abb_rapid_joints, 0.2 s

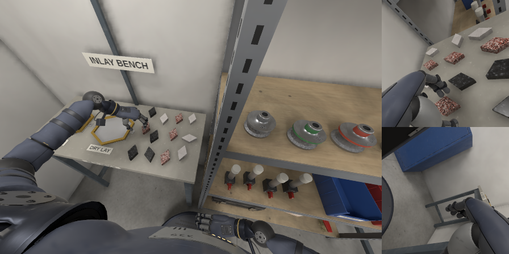R joints -7 49 -62 113 -109 23 82, 189 -60 708, 34 34 -88, -38 90 20, 96, tips 15 -12 123, 21 106 124, 4 106 125, -13 107 122, -28 104 102. L joints 20 60 -20 90 92 -69 -56, 494 367 890, 1 -1 -100, -49 87 -2, 49, tips 15 -15 124, 24 -79 125, 7 -79 125, -10 -40 66, -21 -39 60. Torso joints 736. Base. Camera 124 15 1441, 61 12 -78, 20 -98 0
T_ROB_R: MoveAbsJ [-6.6,49.2,-61.8,113.0,-109.3,22.6,82.1], vmax, fine, tool0;
T_ROB_R: g_MoveTo 96.0;
T_ROB_R: Set_thumb [15.0,-12.0,123.1];
T_ROB_R: Set_index [21.1,105.7,124.2];
T_ROB_R: Set_middle [4.0,106.3,125.3];
T_ROB_R: Set_ring [-12.5,106.7,121.6];
T_ROB_R: Set_little [-28.1,104.4,102.2];
T_ROB_L: MoveAbsJ [19.9,59.7,-20.4,90.3,92.2,-68.9,-55.8], vmax, fine, tool0;
T_ROB_L: g_MoveTo 49.1;
T_ROB_L: Set_thumb [14.9,-14.7,124.4];
T_ROB_L: Set_index [23.9,-78.6,125.4];
T_ROB_L: Set_middle [6.8,-79.0,125.4];
T_ROB_L: Set_ring [-10.1,-40.0,66.5];
T_ROB_L: Set_little [-20.8,-39.3,59.7];
Set_torso [736.0];
Set_base [0.0,0.0,0.0];

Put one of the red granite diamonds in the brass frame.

T_ROB_R: Set_index [21.1,105.6,124.3];
T_ROB_R: Set_ring [-12.6,106.7,121.6];
T_ROB_L: MoveAbsJ [24.7,57.4,-22.0,87.6,90.7,-71.1,-55.0], vmax, fine, tool0;
T_ROB_L: g_MoveTo 49.2;
T_ROB_L: Set_thumb [14.2,-14.4,124.4];
T_ROB_L: Set_index [23.8,-78.8,125.4];
T_ROB_L: Set_middle [6.9,-79.4,125.4];
T_ROB_L: Set_ring [-10.2,-40.0,65.8];
T_ROB_L: Set_little [-21.2,-39.4,59.6];
